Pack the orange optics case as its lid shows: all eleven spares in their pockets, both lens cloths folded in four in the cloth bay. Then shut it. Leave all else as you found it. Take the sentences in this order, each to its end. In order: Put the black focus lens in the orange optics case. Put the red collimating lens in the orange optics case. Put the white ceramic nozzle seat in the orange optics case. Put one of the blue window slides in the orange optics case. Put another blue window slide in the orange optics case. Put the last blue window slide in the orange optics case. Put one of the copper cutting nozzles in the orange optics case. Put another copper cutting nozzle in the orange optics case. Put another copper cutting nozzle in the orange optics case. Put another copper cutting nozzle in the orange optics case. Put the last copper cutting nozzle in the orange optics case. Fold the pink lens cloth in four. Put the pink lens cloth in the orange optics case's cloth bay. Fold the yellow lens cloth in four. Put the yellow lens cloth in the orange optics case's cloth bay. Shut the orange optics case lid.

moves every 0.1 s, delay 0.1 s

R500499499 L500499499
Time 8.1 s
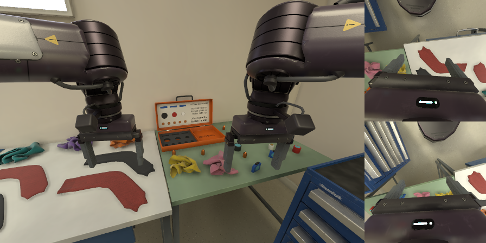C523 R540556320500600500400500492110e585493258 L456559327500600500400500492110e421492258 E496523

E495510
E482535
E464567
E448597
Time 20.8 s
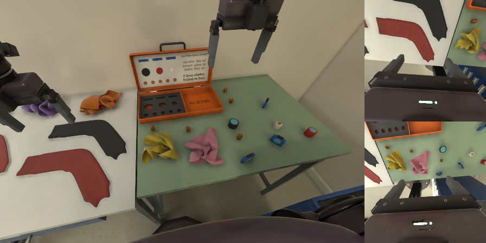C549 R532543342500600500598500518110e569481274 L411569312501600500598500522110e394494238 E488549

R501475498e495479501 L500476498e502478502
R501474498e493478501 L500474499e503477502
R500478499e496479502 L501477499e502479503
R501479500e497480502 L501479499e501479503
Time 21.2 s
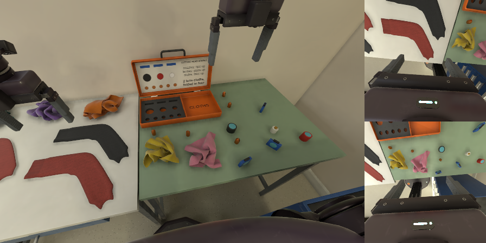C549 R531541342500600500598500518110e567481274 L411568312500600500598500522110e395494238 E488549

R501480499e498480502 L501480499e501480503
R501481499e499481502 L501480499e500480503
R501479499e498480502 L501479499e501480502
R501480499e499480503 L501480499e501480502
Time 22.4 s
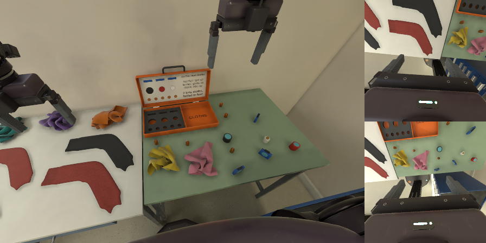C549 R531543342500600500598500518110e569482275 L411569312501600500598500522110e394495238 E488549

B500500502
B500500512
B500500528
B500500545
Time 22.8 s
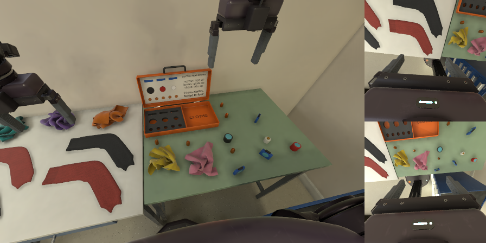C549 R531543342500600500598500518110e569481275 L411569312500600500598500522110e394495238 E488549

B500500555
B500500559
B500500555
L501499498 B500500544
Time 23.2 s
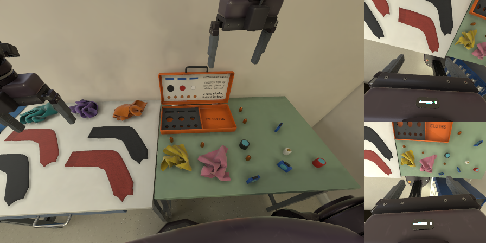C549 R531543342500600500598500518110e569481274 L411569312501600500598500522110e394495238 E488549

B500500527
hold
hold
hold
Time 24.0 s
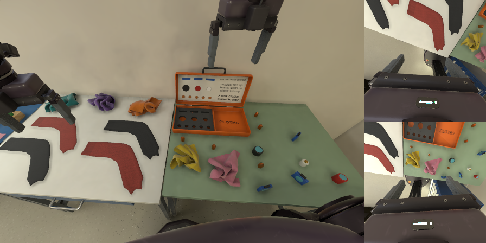C549 R531543342500600500598500518110e569481274 L411569312500600500598500522110e394495238 E488549

hold
hold
E490504
E468512
E448521
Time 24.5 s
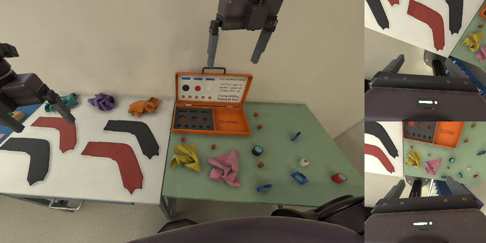C549 R531543343500600500598500519110e569481275 L411569312500600500597500523110e394495237 E488549

E444522
E460516
hold
hold
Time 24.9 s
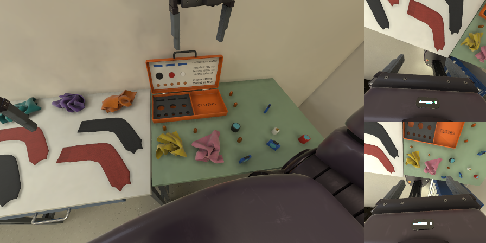C554 R507542348500600500592500539110e559480290 L397568293501600500590500543110e396494216 E476554

hold
hold
hold
hold
R506509502502501501500
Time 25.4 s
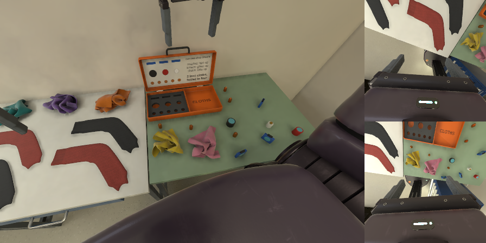C554 R504541348500600500591500542110e557480292 L395568290500600500589500545110e396493214 E474554

R512519505505502502493
R519529508508504502500
R523537511510505503487e545524518
R524540512511505504500e548533522
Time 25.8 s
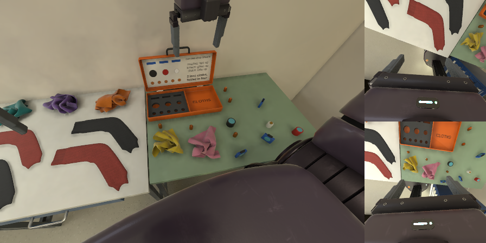C554 R510551352498600509593498538110e569484296 L395568290501600500589499545110e396493214 E474554

R524540512511505504483e544539522
R523540511511505504500e540544521
R522539511511505503477e537548519
R523539511511505503500e533550514
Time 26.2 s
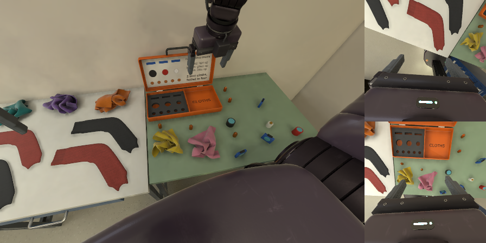C554 R520570357493596526595499530098e589501305 L395568290501600500589500545110e396493214 E474554

R523539511511505503492e530550508
R523539511511505503500e528553504
R522538511511505503500e526555499
R519531508509504503500e519545494
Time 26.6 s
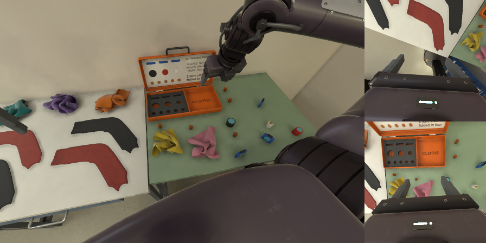C554 R530587363491591541597500523082e603525309 L395568290500600500589500545110e396493214 E474554

R514521505507503502500e512532493
R507510502
R501502500501501500497
hold
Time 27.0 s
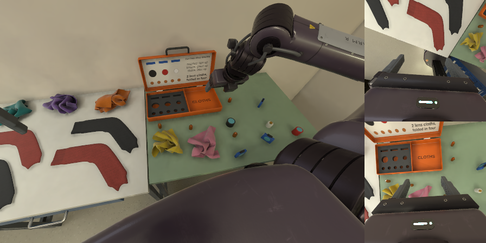C554 R535596365490587549598501519082e609540306 L395568290500600500589500545110e396493214 E474554

hold
hold
hold
hold
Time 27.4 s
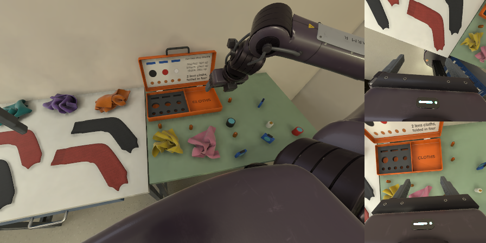C554 R534595365490587549598500519079e609540306 L395568290500600500589500545110e396493214 E474554

R506508499
R513517499500501500497
R520527499
R524533499501502500497
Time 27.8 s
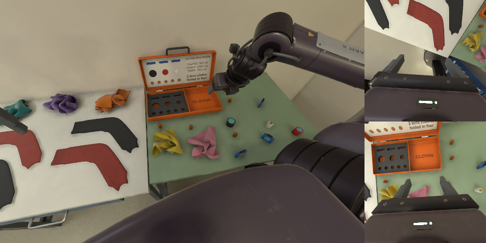C554 R538601365491587549598500518076e611544304 L395568290500600500589500545110e396493214 E474554

R527537498e513524474
R528537498500502500497e513514471
R531541499500503499500e513511470
R529538499500503499497e509513474
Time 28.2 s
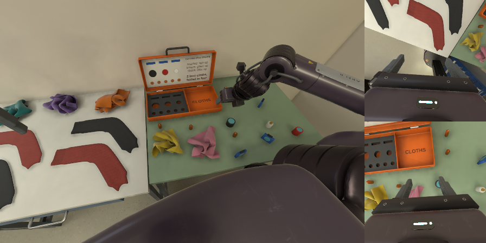C554 R550618365493587549599500515070e617555293 L395568290500600500589500545110e396493214 E474554

R526536499500502500500e507511476
R525535499501502501500
R522529498501502500500
R515520498e502495493
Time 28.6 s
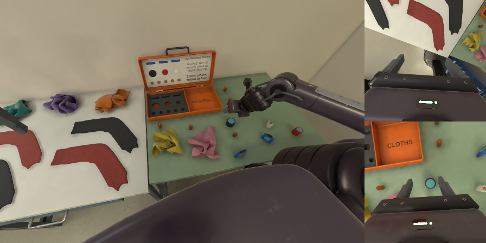C554 R562635366495587550599500511067e620560280 L395568290500600500589500545110e396493214 E474554

R507510498500501500500e501493500
hold
hold
hold
hold
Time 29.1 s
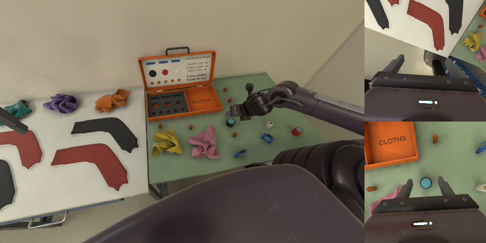C554 R564638365495587550599500510067e620558279 L395568290500600500589500545110e396493214 E474554

R500499499
R499499499
hold
R499498499
hold
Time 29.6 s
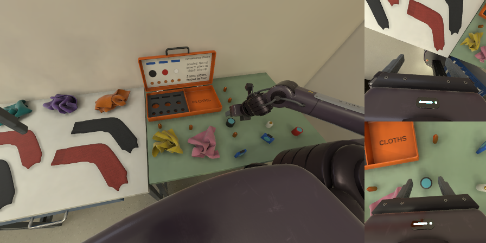C554 R564638365495587550599500510067e620558280 L395568290500600500589500545110e396493214 E474554

hold
hold
R500510498500500500496
R500520498500500500494e499490511
R500523499e499488514
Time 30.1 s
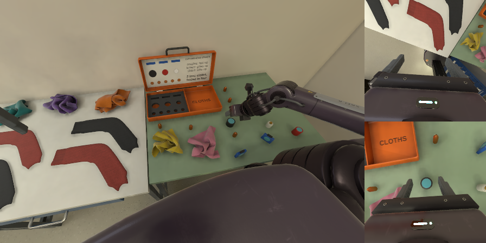C554 R564641365495587550600500510067e620556282 L395568290500600500589500545110e396494214 E474554

R500524498e497489516
R500523498501500500496e496491516
R500521498e494495516
R500512498
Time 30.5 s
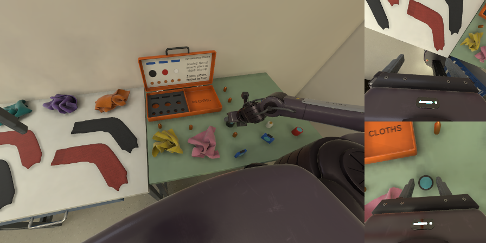C554 R564652365495587550599500510058e619553288 L395568290500600500589500545110e396493214 E474554

hold
R500499499
hold
R500499499500500500497
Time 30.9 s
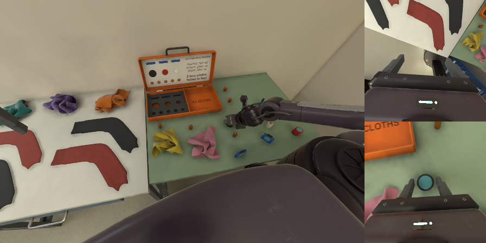C554 R564654365495586550599500510058e618552289 L395568290500600500589500545110e396493214 E474554

hold
R500499499500500500497
R500499499500500500497
R500499499500500500497
hold
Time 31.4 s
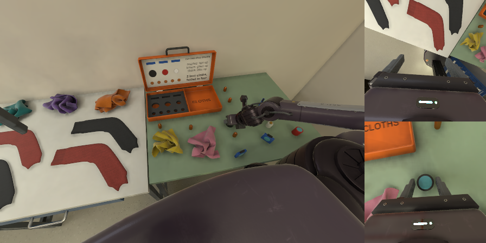C554 R564654365495587550599500510055e618552289 L395568290500600500589500545110e396493214 E474554

R499499499500500500497
hold
R500499499500500500497
hold
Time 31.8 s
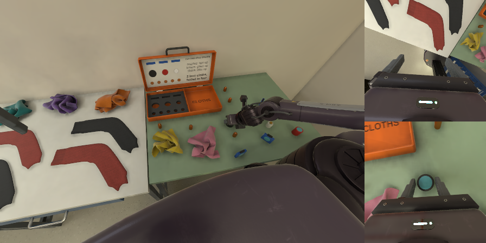C554 R564654365495587550599500510049e618552289 L395568290500600500589500545110e396493214 E474554

R500499499500500500497
hold
R500499499500500500497
hold
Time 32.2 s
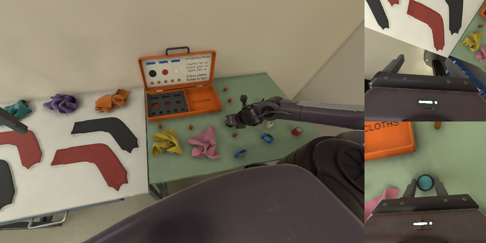C554 R564654365495587550599500510044e618552289 L395568290500600500589500545110e396493214 E474554

R500499498501500500497
hold
R500499498500500500497
R500499499500500500497
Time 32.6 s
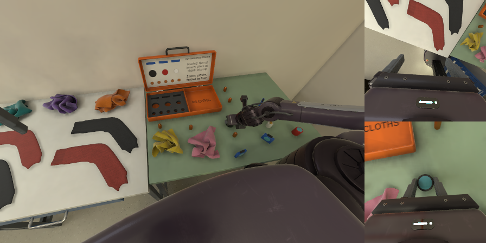C554 R564654365495586550599500510043e618552289 L395568290500600500589500545110e396493214 E474554

R499499500500500500497
R499499499500500500497
R500499499500500500497
R500497499500500500497
R499490499500500500497
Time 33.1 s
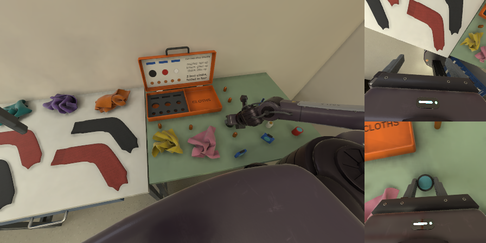C554 R564654365495587550599500510043e618552289 L395568290500600500589500545110e396493214 E474554

R498482499500500500497
R498472500501500500497
R495464501501500500497
R486464503500499500497
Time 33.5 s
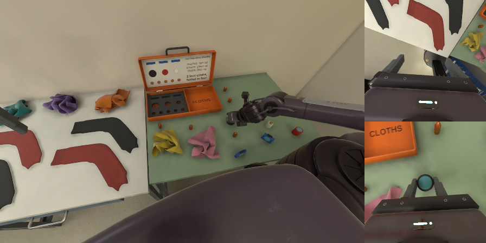C554 R564644365495586550599500510043e620552284 L395568290500600500589500545110e396493214 E474554

R475470506500499500497
R463481511500498500500
R455493513500497499500
R452498513500497499500
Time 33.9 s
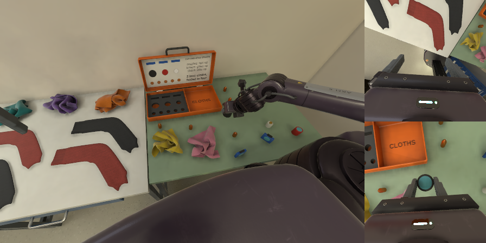C554 R553634369493586550599501512043e617552292 L395568290500600500589500545110e396493215 E474554

R451498512500497500497
R452498512500497500497e465492547
R452498511500497500497
R452498512501497500497
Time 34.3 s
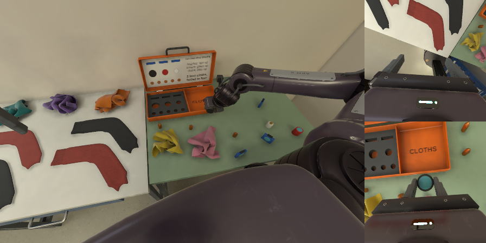C555 R532634374492587549599500517043e604549313 L395568290500600500589500545110e396493214 E474554

R452499511500497500500
R452500510500497500497
R451501509501497501497e456498527
R451503506500498501497
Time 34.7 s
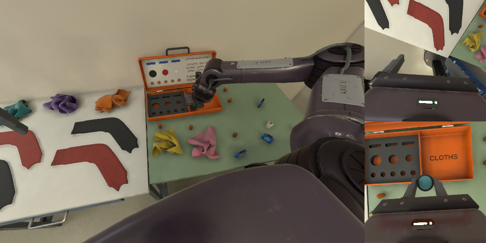C555 R508635380490587549598500522043e582548331 L395568290500600500589500545110e396494213 E474554

R451503505500498500500
R451504503501498500497
R452506501501498500497
R452506500500498500500
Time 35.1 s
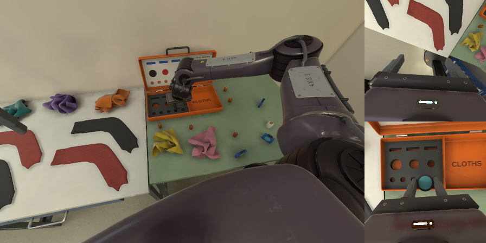C555 R489636383488587549597500524043e566548337 L395568290500600500589500545110e396493213 E474554

R454507499500498500500
R463506499500498501500
R474503499
R487500499e484501499
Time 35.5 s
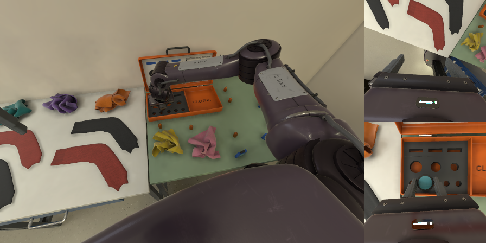C555 R470640383487587548596500527043e548552339 L395568290500600500589500545110e397493213 E474554

R497499499501499500497e493498500
R502499500501499500497
R502499499
hold
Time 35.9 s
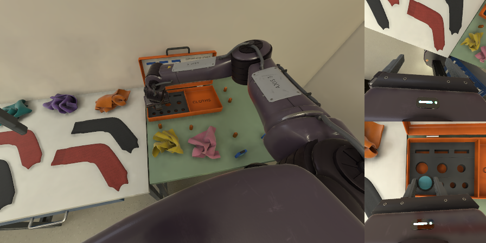C555 R466641383486586548596500528043e545552339 L395568290500600500589500545110e396493213 E474554

R501499499500500500497
R501499499500500500497
hold
R501499499500500500497
hold
R501499500500500500497
hold
R498500504
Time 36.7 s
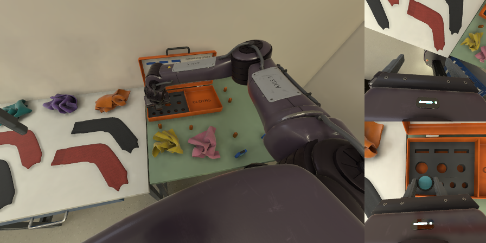C555 R466641383486587548596500528043e544552339 L395568290500600500589500545110e396493213 E474554

R495501510
R492504516
R490505520
R490507520
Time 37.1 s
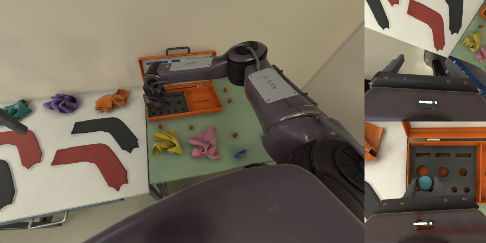C555 R463642388486587548596500528043e541553339 L395568290500600500589500545110e396493213 E474554

R490507518501500501497
R495508511500500501497
R499508504500500500497
R501506500501500500497
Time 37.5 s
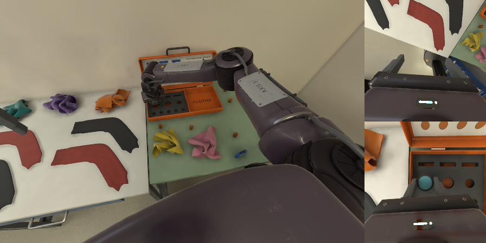C555 R459646395486587548596500528043e535556338 L395568290500600500589500545110e397493213 E474554

R501504499501500500497
R501502499
hold
R501499499
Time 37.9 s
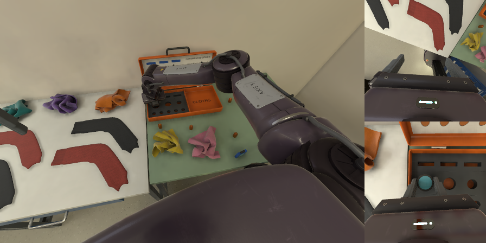C555 R459648396487586548596499528043e533558337 L395568290500600500589500545110e396493213 E474554

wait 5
R502499499
R503499499
hold
hold
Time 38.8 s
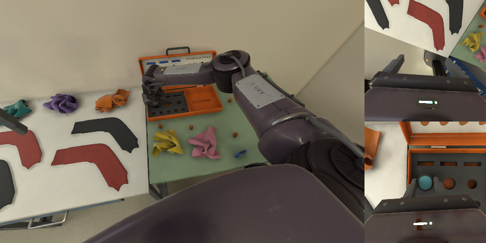C555 R460649396487586548596499528043e534558337 L395568290501600500589500545110e397493213 E474554

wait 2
R501499499
R501501499
R501502499
R501503498
R501503499
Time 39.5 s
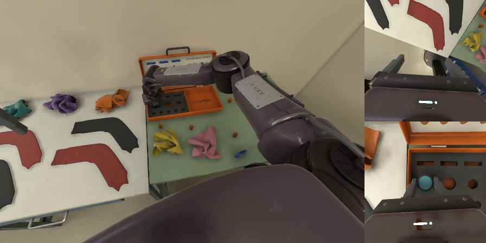C555 R460650395486586548596500528043e533558337 L395568290501600500589500545110e397493213 E474554

R501503499
R501503499
R501503499
R501503499
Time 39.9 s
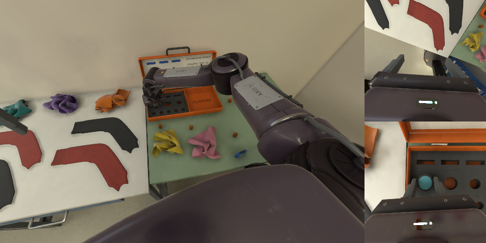C555 R460652395487586548596499528043e533559337 L395568290501600500589500545110e397493213 E474554

R501502499
R502501499
R502500499
hold
hold
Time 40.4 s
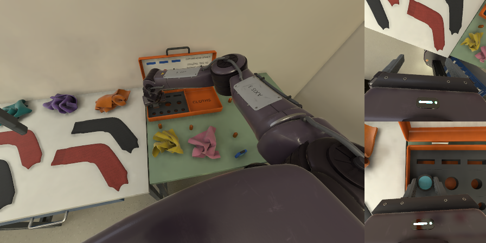C555 R460653395486586549596500528043e533560337 L395568290501600500589500545110e397493213 E474554

R502500499500500500510
R501500499500500500509
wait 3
R501499500
hold
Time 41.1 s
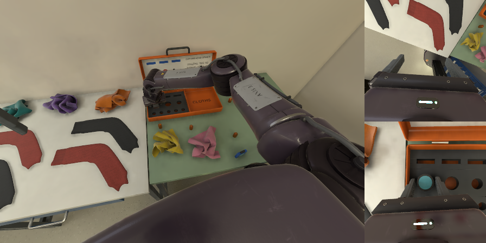C555 R459653395486586548596500528052e533560337 L395568290501600500589500545110e397493213 E474554

hold
R502491499
R502481499
R502470499
R505465499
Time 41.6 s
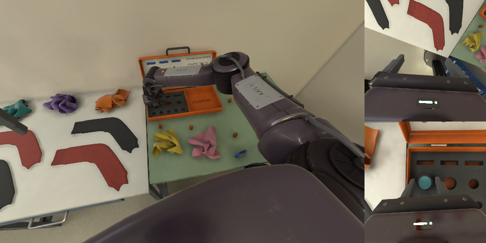C555 R460649395486586548596500528052e534558337 L395568290501600500589500545110e397493213 E474554

R519468497500502500500
R533475494499504500500e529484505
R544486493499505500500e536489502
R550495492500505500500e540493501
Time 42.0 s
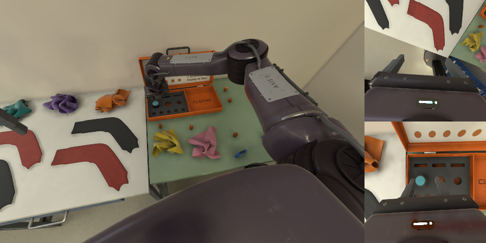C555 R467636394488586549597500525052e544550339 L395568290501600500589499545110e397493213 E474554

R552498491500505500500
R551498491500505500500
R550498492500505500500
R550498491500505500500
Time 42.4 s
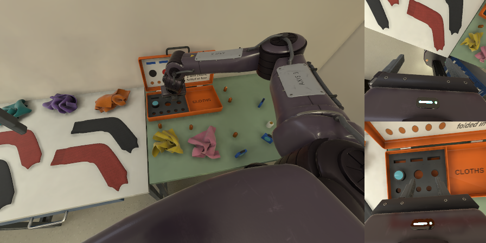C555 R489634391491586550598500518052e563548338 L395568290501600500589500545110e396493213 E474554

R550498491500505500500
R550498491499504500500
R551498491499504500500
R550498492500505500500
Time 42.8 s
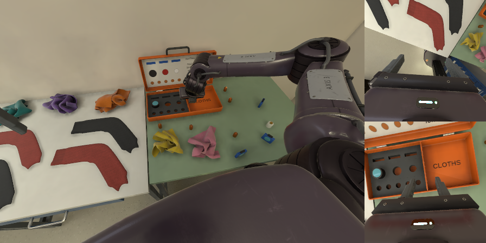C555 R511633387494586550599500511052e582547331 L395568290501600500589500545110e396493213 E474554

R550497492500505499500
R550497491500505499500
R549498490500505500500
R549499490500505500500
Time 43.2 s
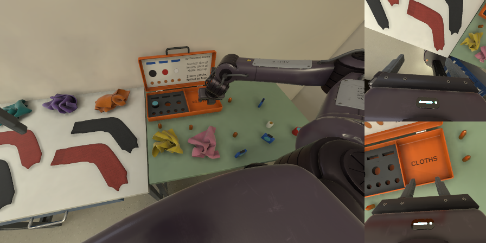C555 R536632383499587550600500502052e603549315 L395568290501600500589500545110e396493214 E474554

R550499490500505500500
R550500489500505500500
R549500488500506500500
R549501488500507500500
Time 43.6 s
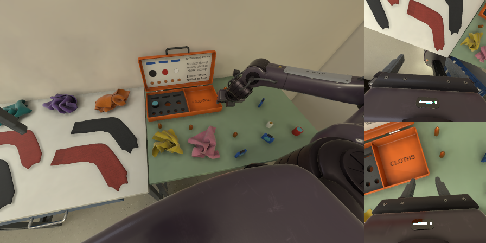C554 R555632380502587550600500495052e612550302 L395568290500600500589500545110e396493214 E474554

R548503486500507500500e515505463
R548504485500508499500e513508464
R548504485500508499500e509507466
R548505484500509500500
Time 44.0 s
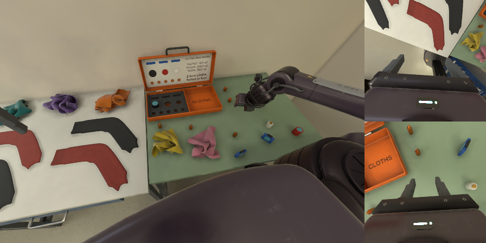C554 R577634374508587549599500484052e619553285 L395568290500600500589500545110e396493214 E474554

R548506483500509500500
R548505483500508500500
R548505484500508500500e502502472
R547505484500509500500e502503474
